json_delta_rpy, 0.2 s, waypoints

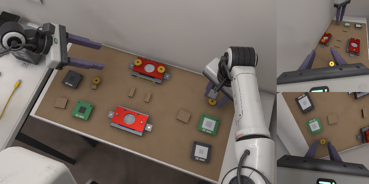R 626 -132 41, 0 0 -100, 32 95 0, 43. L 541 257 115, 49 -59 -64, -76 -64 0, 67. Camera 252 -98 844, 31 22 -92, 51 -86 -4

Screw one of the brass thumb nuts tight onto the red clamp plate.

{"right": {"position": {"x": -0.2, "y": 0.9, "z": -1.0}, "rotation": {"roll": 0.4, "pitch": 0.3, "yaw": -0.2}}, "left": {"position": {"x": -0.8, "y": -0.1, "z": 0.2}}}
